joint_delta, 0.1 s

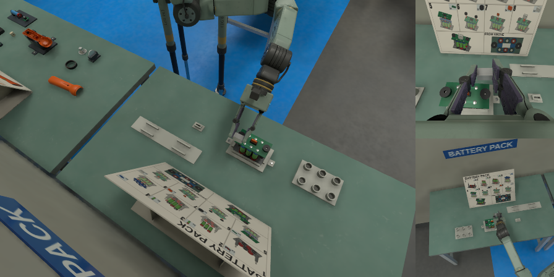R joints -96 94 81 108 68 43 17, 761 234 145, 75 -34 -56, -41 -91 1, 30. Torso joints 581. Base. Camera 1083 180 757, -44 -6 -90, -10 100 -3

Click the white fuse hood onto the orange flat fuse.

R493463479440459559600470 B500500500
